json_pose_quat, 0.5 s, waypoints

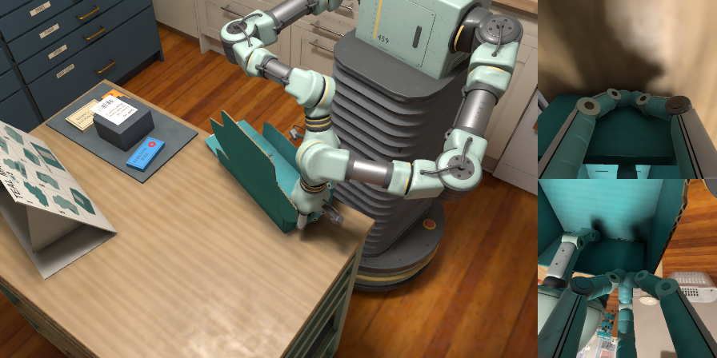R 476 93 86, 20 38 -90, -84 53 4, 0, tips 0 -9 147, 2 1 144, -9 3 144. L 544 98 17, -1 -10 -99, 91 41 -5, 3, tips 0 10 144, 5 2 144, -12 -8 146. Base. Camera 1103 551 1031, -44 -46 -77, -71 70 -1
{"right": {"position": [0.476, 0.093, 0.086], "rotation": [0.183, -0.468, 0.856, 0.120], "gripper": 0.000, "thumb": [0.000, -0.009, 0.147], "index": [0.002, 0.001, 0.144], "middle": [-0.009, 0.003, 0.144]}, "left": {"position": [0.544, 0.098, 0.017], "rotation": [0.024, 0.540, 0.840, -0.044], "gripper": 0.003, "thumb": [0.000, 0.010, 0.144], "index": [0.005, 0.002, 0.144], "middle": [-0.012, -0.008, 0.146]}, "base": [0.000, 0.000, 0.000]}

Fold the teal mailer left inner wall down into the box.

{"right": {"position": [0.476, 0.090, 0.068], "rotation": [0.167, -0.466, 0.862, 0.111], "thumb": [0.000, -0.002, 0.143], "index": [-0.005, -0.007, 0.139], "middle": [0.006, 0.002, 0.138]}, "left": {"position": [0.543, 0.096, 0.019], "rotation": [-0.007, 0.541, 0.841, 0.016], "gripper": 0.032, "thumb": [0.000, -0.014, 0.128], "index": [-0.028, 0.016, 0.113], "middle": [0.022, 0.013, 0.116]}}
